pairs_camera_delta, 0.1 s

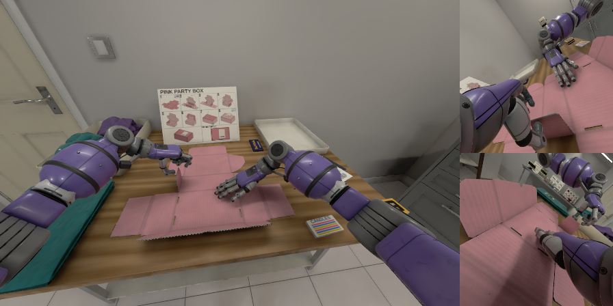R 57 167 592, -6 80 60, -99 4 -17, 31, tips 56 104 74, 27 144 97, 4 154 100, -17 145 97. L -186 66 585, 22 72 66, -88 44 -19, 22, tips 16 -21 107, 17 -73 108, 6 -43 75, -10 -40 66. Base. Camera 463, 0 -81 -58

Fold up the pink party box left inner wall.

R: position x=+5 y=-5 z=-1 rotation rx=-0.6 ry=+4.5 rz=-3.4 grip=-16 thumb thumb_x=+0 thumb_y=+0 thumb_z=+0 index index_x=+0 index_y=-1 index_z=+2 middle middle_x=-9 middle_y=-29 middle_z=+23 ring ring_x=+0 ring_y=+0 ring_z=+0 | L: position x=-20 y=-7 z=-6 rotation rx=-0.6 ry=-0.1 rz=+0.2 grip=-1 thumb thumb_x=+1 thumb_y=+0 thumb_z=+0 index index_x=+0 index_y=+0 index_z=+0 middle middle_x=+0 middle_y=-1 middle_z=+0 ring ring_x=+0 ring_y=-1 ring_z=+1 | base forward=+0 left=+0 turn_left=+0.0
